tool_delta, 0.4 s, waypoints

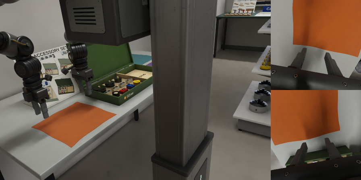R -287 440 1001, 0 100 0, -81 0 59, 50. L -433 442 797, 0 100 0, 81 0 -59, 51. Base. Camera 530, -3 41 91, 100 7 0

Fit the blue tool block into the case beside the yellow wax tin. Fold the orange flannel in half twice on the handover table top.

R506558545500500499500 L496449545500500499500 B500500500
